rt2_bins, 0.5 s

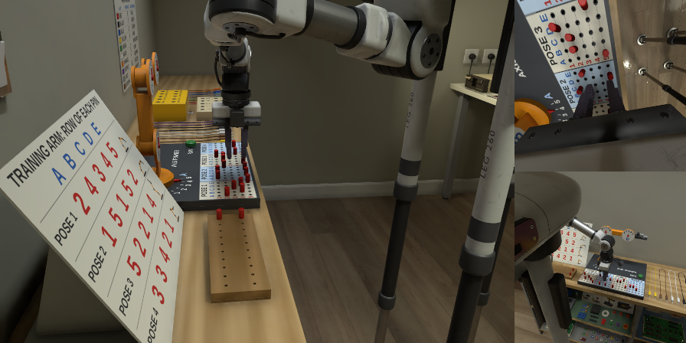R 546 -190 74, 0 -1 -100, -100 0 0, 24. Camera 610 815 430, -11 -92 -37, -99 11 1

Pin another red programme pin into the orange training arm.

0 130 217 128 127 128 128 200
